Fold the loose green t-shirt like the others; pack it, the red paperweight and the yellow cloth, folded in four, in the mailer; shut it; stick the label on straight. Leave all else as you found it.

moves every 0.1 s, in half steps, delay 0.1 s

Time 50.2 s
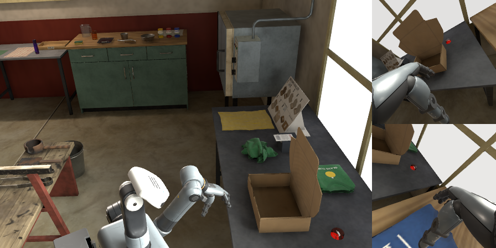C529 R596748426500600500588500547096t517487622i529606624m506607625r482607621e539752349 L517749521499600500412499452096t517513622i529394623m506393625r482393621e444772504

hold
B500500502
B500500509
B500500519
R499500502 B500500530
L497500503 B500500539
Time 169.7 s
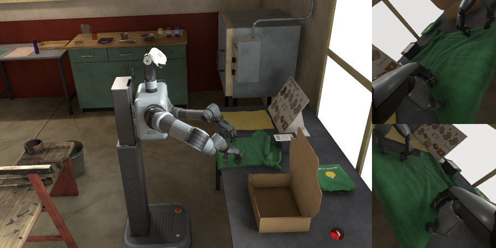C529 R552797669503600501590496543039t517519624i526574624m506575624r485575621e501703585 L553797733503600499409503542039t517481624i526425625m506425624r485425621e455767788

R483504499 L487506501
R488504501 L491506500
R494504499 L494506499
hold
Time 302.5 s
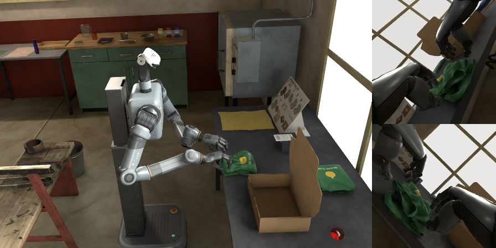C529 R540783645556583501581445521030t517524624i526570625m506570625r485570621e413766604 L538782680556583500426549545030t517476624i526430624m506430624r485430621e464771774

R507456490500500524500 L498462514498496523500e517494497
R505464494500500520500 L498470514499498517500
R502474495499500513500 L498478510499498513500
R502486496499500506500 L498488505
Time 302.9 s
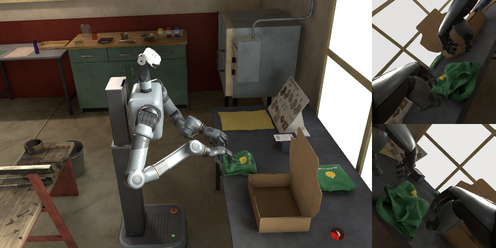C529 R541776643543590500588458521030t517524624i526570625m506570625r485570621e423762592 L538776683543590500419539543030t517476624i526430624m506430624r485430621e467769774

L500494500501500503500
hold
L500500500
hold
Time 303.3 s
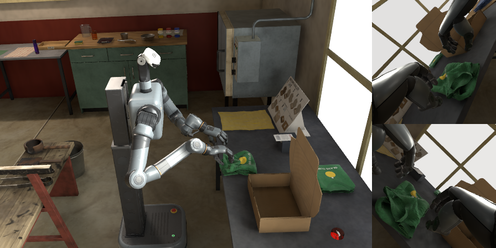C529 R541775643542591500588458521030t517524624i526570625m506570625r485570621e424762591 L538775683542591500418538544030t517476624i526430624m506430624r485430621e467769773

hold
R514496508501502507500t500494500i500505500m500505500r500505500 L503494517499498502500
R530492516502504514500t500489500i501510500m500510500r499510500 L507488534500498504500
R549488524504504521500 L511484553499498506500
R563486530504506526500 L514480567499498508500
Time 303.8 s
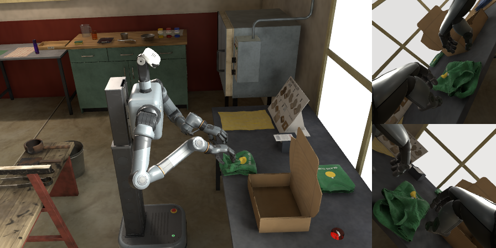C529 R544775644538592501591463519039t517519624i526575625m506575625r485575621e431763591 L538774686541591500417537543030t517476624i526430624m506430624r485430621e467769775

R568486535504508530500t500498500 L515478575498496510500
R568490535504508530500 L514478572498496510500e490476548
R566494534502506529500 L514482567500496509500
R564500533500506529500 L513486565501496507500
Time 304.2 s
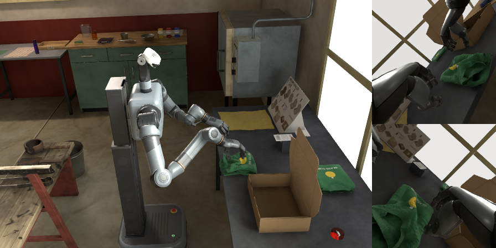C529 R557773651518598502597482514050t517513624i527580625m506580625r484580621e458764596 L541770701535594499414532540030t517476624i526430624m506430624r485430621e464765785

R562504532498508530500 L512486562499496506500
R562506532498508530500 L512488562499498508500
R561508531498508530500 L512490558499498508500
R558512528499506528500 L510490552499496506500
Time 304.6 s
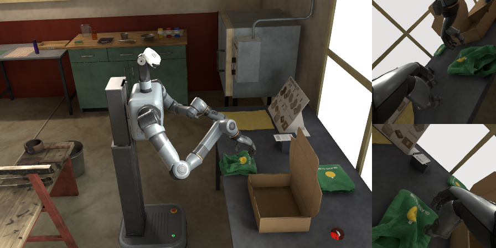C529 R571774659492600500599508508050t517513624i527580625m506580625r484580621e485758609 L543766716529596500411527538030t517476624i526430624m506430624r485430621e459759795

R555520524499504528500 L508492545500498504500
R551530518499504528500 L506494536500500504500
R540528513498504523500 L505496524
R527522508500502515500 L502498514501498503500
